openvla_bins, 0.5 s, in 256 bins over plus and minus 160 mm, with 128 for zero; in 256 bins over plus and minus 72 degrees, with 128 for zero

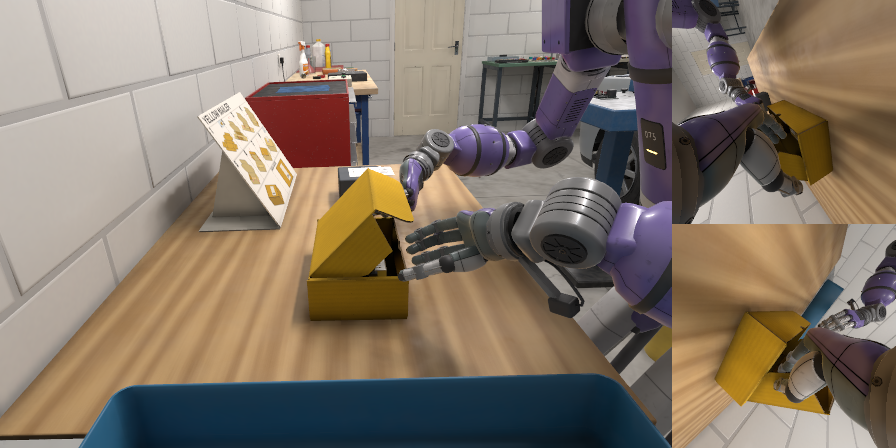R 57 -31 853, -95 28 -15, 29 60 -75, 0, tips 17 38 123, 21 50 126, 7 47 122, -12 45 119. L 108 55 607, -86 33 38, -33 22 -92, 70, tips 15 -4 124, 21 -88 126, 4 -88 126, -12 -88 122. Base. Camera 1210, -4 -92 -39

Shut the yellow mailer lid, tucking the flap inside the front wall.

128 128 128 128 128 128 0 127 127 129 128 128 128 128 127 128 128 128 128 111 116 94 132 114 74 238 128 131 128 128 124 128 128 124 128 128 124 128 128 128 128
